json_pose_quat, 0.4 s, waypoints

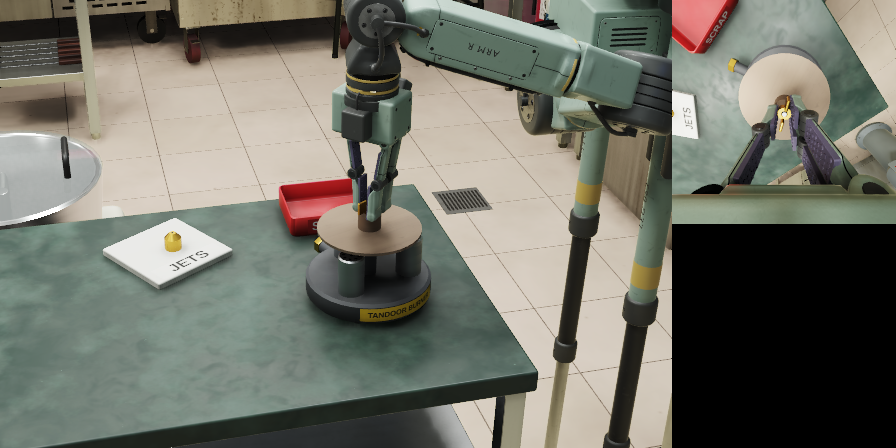R 581 338 138, 0 0 -100, -79 62 0, 14. Base. Camera 785 1562 803, -11 -86 -49, -99 13 0
{"arm": {"position": [0.581, 0.338, 0.138], "rotation": [0.001, -0.437, 0.899, -0.001], "gripper": 0.014}, "base": [0.000, 0.000, 0.000]}

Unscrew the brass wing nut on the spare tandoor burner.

{"arm": {"position": [0.581, 0.338, 0.137], "rotation": [0.001, -0.777, 0.630, 0.000], "gripper": 0.000}}
